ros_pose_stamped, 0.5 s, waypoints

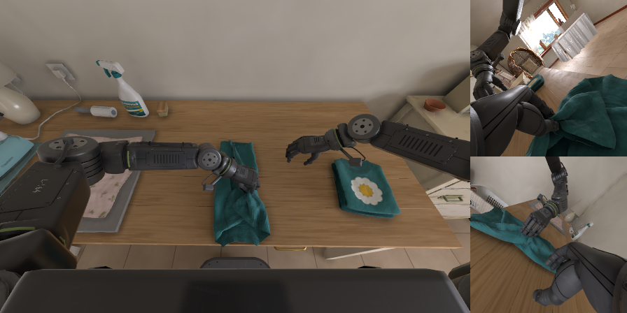R 447 -214 927, 3 15 -99, 17 97 15, 45, tips 13 10 105, 18 68 106, 3 68 105, -11 69 102, -23 70 92. L 367 -55 864, -5 -24 -97, 20 95 -25, 0, tips 13 -30 105, 18 -42 106, 3 -43 106, -11 -38 102, -23 -40 92. Base. Head 0 54. Camera 126 -1 1403, 58 0 -81, 0 -100 0
right_pose: {position: {x: 0.4466, y: -0.2144, z: 0.9267}, orientation: {x: 0.088, y: 0.993, z: 0.074, w: 0.007}}
right_gripper: {position: 0.0450}
right_thumb: {thumb_x: 0.0128, thumb_y: 0.0104, thumb_z: 0.1046}
right_index: {index_x: 0.0176, index_y: 0.0682, index_z: 0.1055}
right_middle: {middle_x: 0.0033, middle_y: 0.0678, middle_z: 0.1052}
right_ring: {ring_x: -0.0106, ring_y: 0.0686, ring_z: 0.1020}
right_little: {little_x: -0.0228, little_y: 0.0701, little_z: 0.0917}
left_pose: {position: {x: 0.3673, y: -0.0549, z: 0.8637}, orientation: {x: -0.103, y: -0.987, z: 0.123, w: 0.013}}
left_gripper: {position: 0.0000}
left_thumb: {thumb_x: 0.0125, thumb_y: -0.0299, thumb_z: 0.1053}
left_index: {index_x: 0.0177, index_y: -0.0424, index_z: 0.1056}
left_middle: {middle_x: 0.0026, middle_y: -0.0426, middle_z: 0.1064}
left_ring: {ring_x: -0.0109, ring_y: -0.0382, ring_z: 0.1018}
left_little: {little_x: -0.0228, little_y: -0.0401, little_z: 0.0920}
base: {forward: 0.0000, left: 0.0000, turn_left: 0.000}
head: {pan: -0.002, tilt: 0.950}

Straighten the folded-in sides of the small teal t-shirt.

right_pose: {position: {x: 0.4467, y: -0.2144, z: 0.9266}, orientation: {x: 0.088, y: 0.993, z: 0.074, w: 0.007}}
right_gripper: {position: 0.0451}
right_thumb: {thumb_x: 0.0129, thumb_y: 0.0102, thumb_z: 0.1047}
right_index: {index_x: 0.0176, index_y: 0.0687, index_z: 0.1055}
right_middle: {middle_x: 0.0033, middle_y: 0.0671, middle_z: 0.1051}
right_ring: {ring_x: -0.0106, ring_y: 0.0681, ring_z: 0.1020}
right_little: {little_x: -0.0227, little_y: 0.0702, little_z: 0.0917}
left_pose: {position: {x: 0.3683, y: -0.0774, z: 0.8928}, orientation: {x: -0.111, y: -0.991, z: 0.070, w: 0.009}}
left_thumb: {thumb_x: 0.0184, thumb_y: -0.0687, thumb_z: 0.0825}
left_index: {index_x: 0.0152, index_y: -0.0198, index_z: 0.0937}
left_middle: {middle_x: 0.0041, middle_y: -0.0296, middle_z: 0.0992}
left_ring: {ring_x: -0.0108, ring_y: -0.0387, ring_z: 0.1016}
left_little: {little_x: -0.0227, little_y: -0.0409, little_z: 0.0919}
